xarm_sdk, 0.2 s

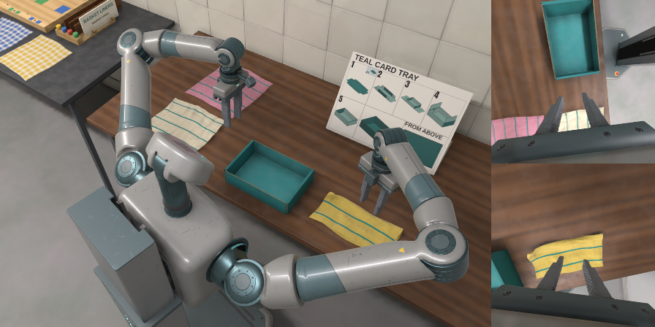R 552 -252 109, -8 -3 -100, -16 -99 4, 48. L 449 257 187, -6 -2 -100, -98 -21 7, 46. Base. Camera -228 -602 1257, 41 49 -77, 73 -68 -4
right.set_servo_cartesian([552.3, -251.9, 109.1, 177.7, 4.3, -9.2])
right.set_gripper_position(319)
left.set_servo_cartesian([448.8, 256.5, 186.8, 176.3, -0.4, -78.0])
left.set_gripper_position(308)
base.move(0.0, 0.0, 0.0)

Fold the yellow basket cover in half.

right.set_servo_cartesian([542.6, -243.3, 102.4, 179.0, 2.5, -0.7])
left.set_servo_cartesian([433.2, 305.2, 188.0, 178.0, 0.0, -78.0])
base.move(0.0, -0.1, 0.0)
